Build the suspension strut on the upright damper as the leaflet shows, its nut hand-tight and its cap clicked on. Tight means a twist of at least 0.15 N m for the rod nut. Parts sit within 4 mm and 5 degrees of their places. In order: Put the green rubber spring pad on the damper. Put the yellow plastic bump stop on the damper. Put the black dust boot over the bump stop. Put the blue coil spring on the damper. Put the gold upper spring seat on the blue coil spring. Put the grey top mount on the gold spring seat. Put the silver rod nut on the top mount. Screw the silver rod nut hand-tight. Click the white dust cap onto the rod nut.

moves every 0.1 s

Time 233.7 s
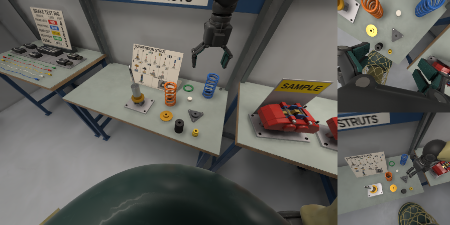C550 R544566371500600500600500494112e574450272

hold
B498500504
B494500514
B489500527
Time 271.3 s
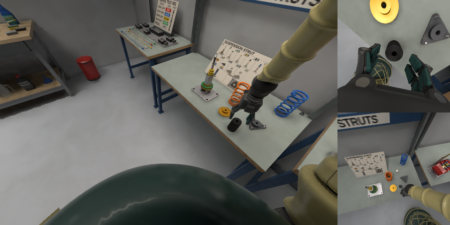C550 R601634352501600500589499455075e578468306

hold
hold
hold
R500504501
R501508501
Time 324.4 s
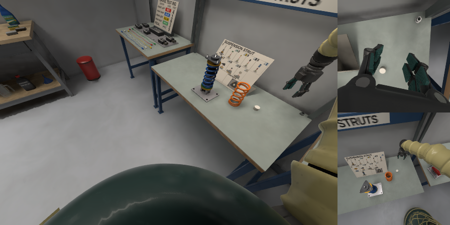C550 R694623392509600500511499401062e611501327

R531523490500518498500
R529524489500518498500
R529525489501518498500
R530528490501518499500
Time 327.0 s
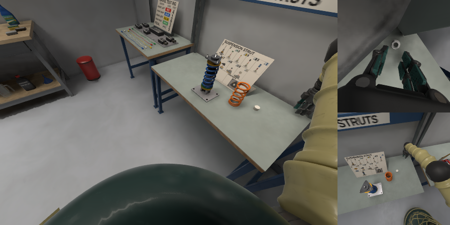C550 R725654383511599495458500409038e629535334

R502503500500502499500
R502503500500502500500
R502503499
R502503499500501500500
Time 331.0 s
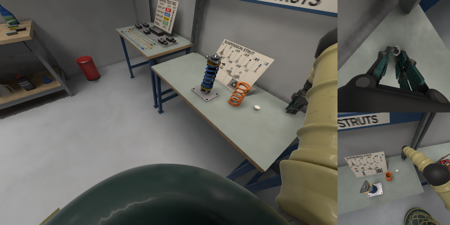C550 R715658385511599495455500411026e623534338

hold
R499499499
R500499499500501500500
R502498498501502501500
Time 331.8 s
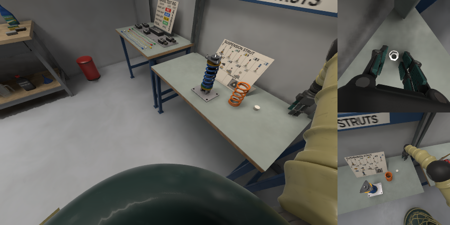C550 R718658383503600499450501413040e629534333

R503499498502502503500
hold
hold
hold
hold
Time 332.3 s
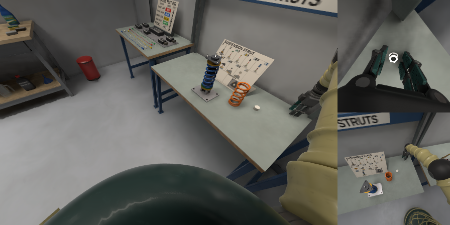C550 R719658383500600500449501414040e632535331

hold
R499499500500500500460
hold
hold
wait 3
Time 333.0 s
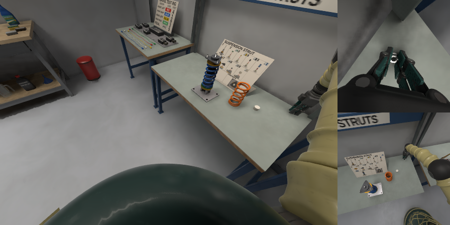C550 R719658383500600500449501414016e632535331

hold
hold
hold
hold
R497494499
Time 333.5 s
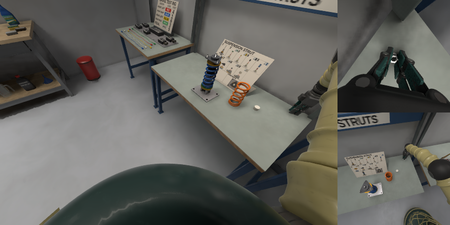C550 R719658383500600500449500414015e632535331

R494488499500499500500
R488479499
R481472498499498500500
R475464500499495500500
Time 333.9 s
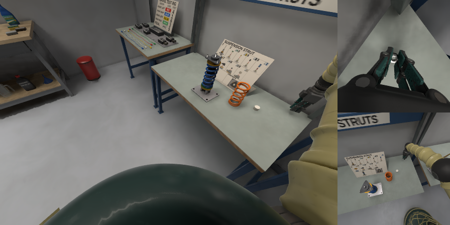C550 R713649382501600500451501413015e628526331

R471460500499490500500
R471461501499486501500
R472465502499484501500
R473469504499482501500
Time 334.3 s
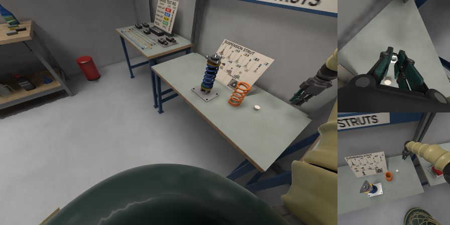C550 R701633383500600500471500404015e619509328

R473470504499482500500
R472470505500482500500
R472471506500482500500
R471473507499481501500
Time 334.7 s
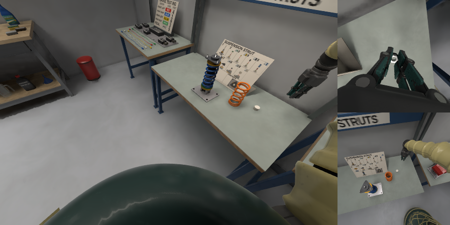C550 R689621386501600500498500400015e612497323

R471475508499481501500
R470475509500482500500
R469475509500482500500
R469476509499482500500
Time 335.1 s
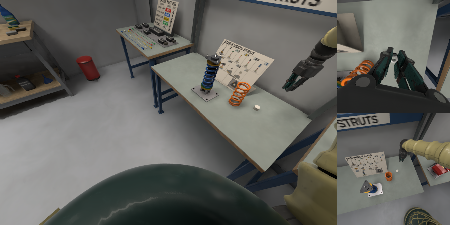C550 R676610390500600500526500404015e606488318

R469478511499482501500
R469479512500482501500
R468480512500482500500
R468480512500482500500
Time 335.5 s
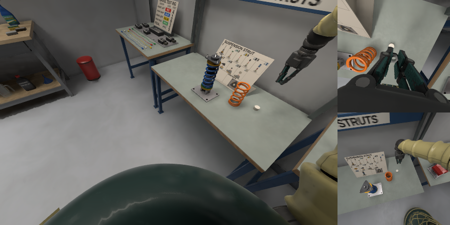C550 R662601395501600500552500414015e600481315

R467481513500482501500
R467482514500482501500
R468484515500482500500
R467484516500482500500
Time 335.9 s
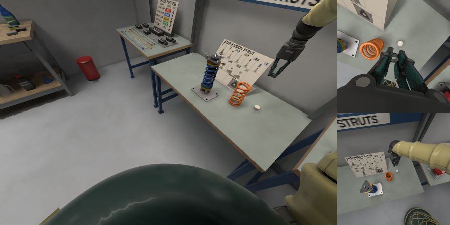C550 R648594401500600500573500432015e595477312

R466484516500482500500
R467485516500482500500
R467487516500482501500
R466488517500482501500
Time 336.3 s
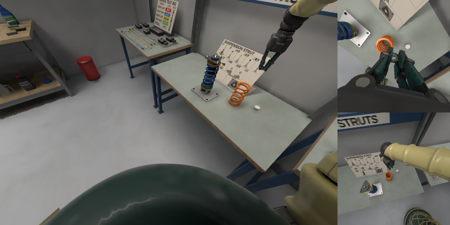C550 R634588409500600500589500455015e591475312

R466488517500482500500
R466488517500482500500
R466488517500482500500
R467489517500482500500
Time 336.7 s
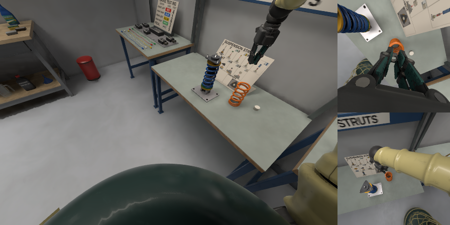C550 R620582416501600500598499481015e587474313

R467490518500481501500
R466490518500482501500
R466490518500482500500
R466489518500482500500
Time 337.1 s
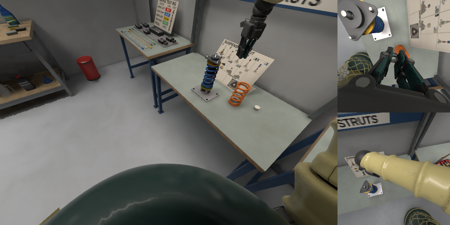C550 R605578425501600500600499509015e584476315

R466490517500482501500
R466491517500482501500
R466492518500482500500
R465492519500482500500
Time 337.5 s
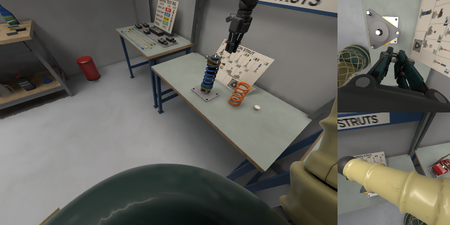C550 R590574433500600500593500536015e580478319

R463492519500483500500
R463495519500485501500
R464498519501489501500
R470502515501493500500
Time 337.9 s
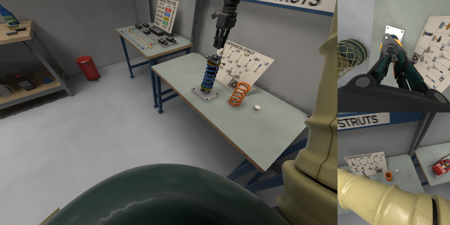C550 R575572441500600500584500554015e575483325

R478504511500496500500
R487506507
R493508504
hold
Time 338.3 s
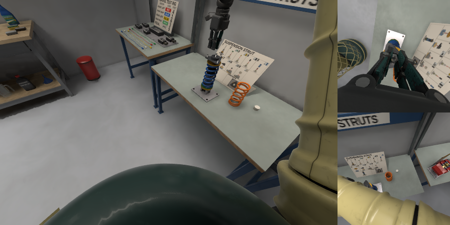C550 R570575444500600499583500556015e571486329

hold
R500499499
hold
hold
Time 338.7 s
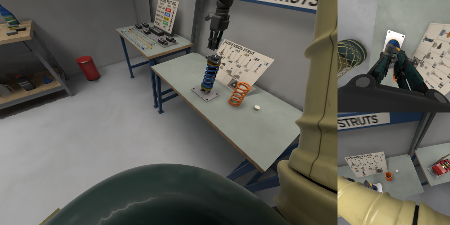C550 R570575444500600500583500555015e571486329

hold
Re506500499
Re519503499
Re530507500
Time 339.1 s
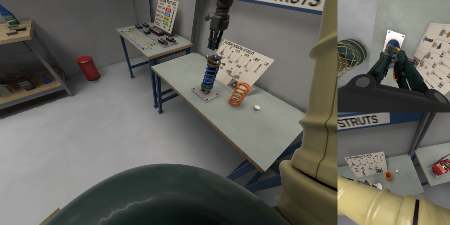C550 R570575444500600500583500555015e575486329

Re533510500
Re533512501
Re532513501
Re531515502
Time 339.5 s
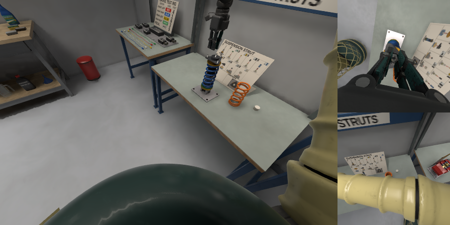C550 R570575444500600500583500556015e589491329

R500500499500500501500e530516502
Re529518503
R500500500e528520504
Re526522504
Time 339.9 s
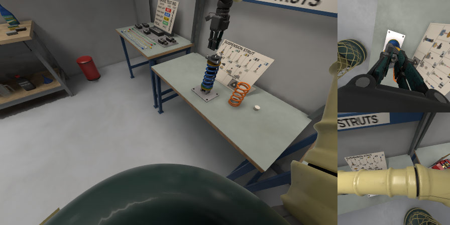C550 R570575444500600500583500556015e602499330

Re525523504
Re523525505
Re522526505
Re520527506
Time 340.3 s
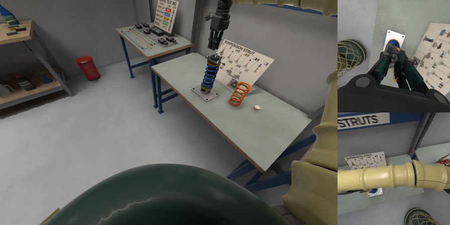C550 R570575444500600500583500556015e612509332

Re518527506
Re516528506
R500501499e514529507
Re513529507
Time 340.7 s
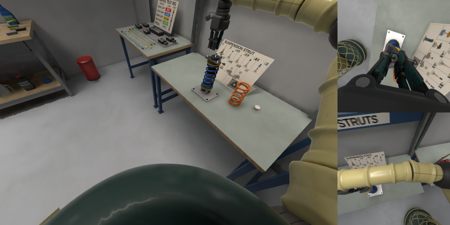C550 R570575444500600500583500556015e619521335

Re511530508
Re509531508
Re506531509
Re504530509
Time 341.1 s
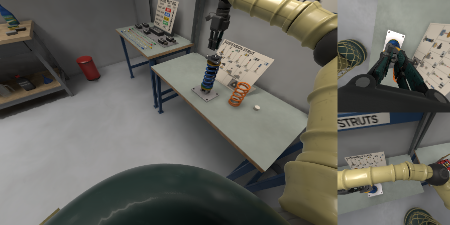C550 R570575444500600500583500556015e623535338

Re503524506
hold
hold
hold
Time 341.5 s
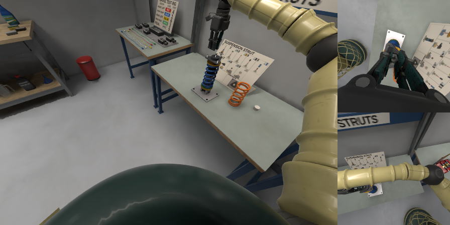C550 R570575444500600500583500556015e624541339

R502500497
R506501494
R511501489e514504492
R513502486e517506491
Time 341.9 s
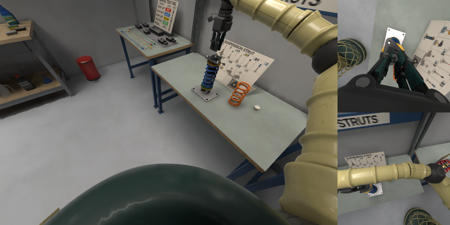C550 R573575440500600501583500556015e627541337

R510505489
R505505494
R501503498
hold
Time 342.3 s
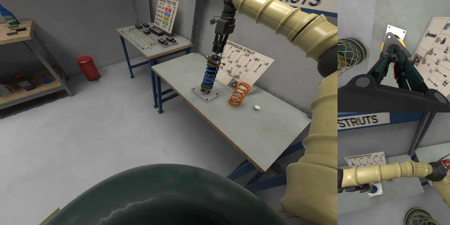C550 R576578438500600500583500556015e632543335

hold
hold
R500500499
R500501499
R500503500
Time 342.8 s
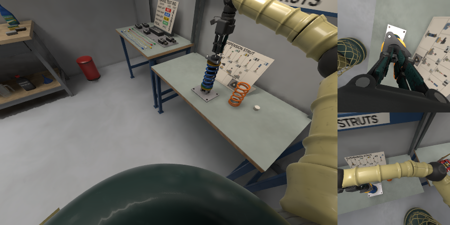C550 R576578438500600500583500556015e632543335

R500504500
R500504500
R499504500
R499504500
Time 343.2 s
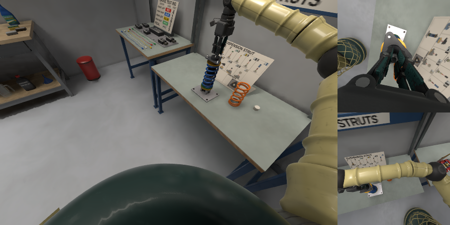C550 R576580438500600500583500556015e632544335

R500505500
R500505500
R500504500500501500500
R500504500
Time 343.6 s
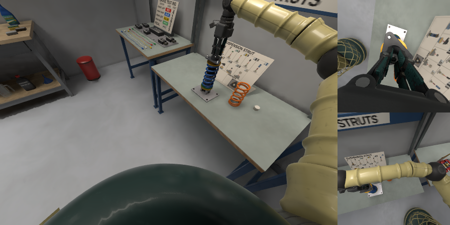C550 R576582438500600500583500555015e632544335

R500505500
R501506500
R500500500
hold
hold
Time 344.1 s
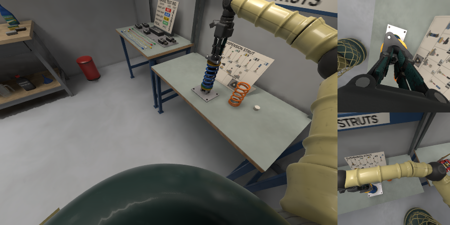C550 R576581438500600500583500555015e632544335

hold
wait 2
R500500500500521499500
R500500500500542499500e499496500
R500500500500550499500
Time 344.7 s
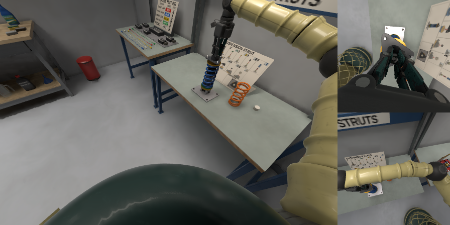C550 R576582438500600500596500527015e632543334

R500500500500551499500e498496501
R500500500500550499500
R500500500500550499500e499496499
R500500500500550499500
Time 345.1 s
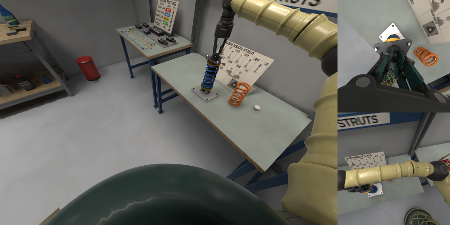C550 R576582438500600500589500453015e632541334

R500500500500551500500e499495500
R500500500500550500500
R500500500499550499500e498496500
R500500500499551499500
